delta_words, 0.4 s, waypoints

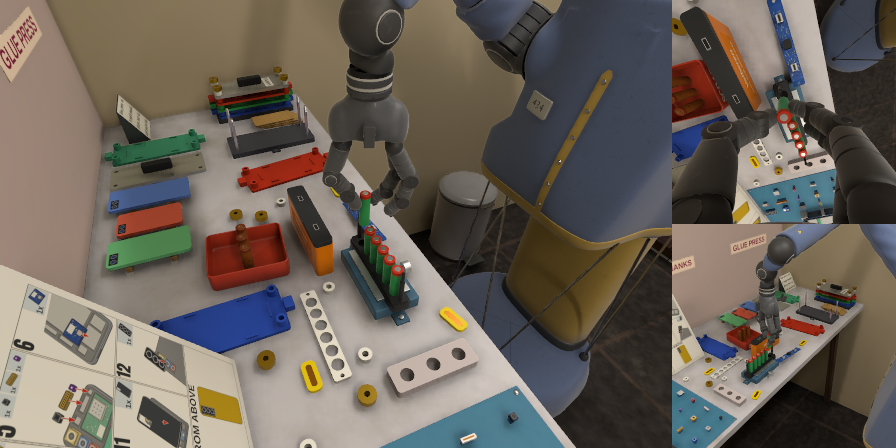R 39 385 498, 0 100 0, 100 0 -3, 22, tips 0 -18 177, 15 14 179, -15 39 178. Camera 530, -2 66 75, 100 2 0

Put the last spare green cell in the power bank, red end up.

R left 1 down 38 away 1 tipaway 0 close 15t500507498i500488495m500500500
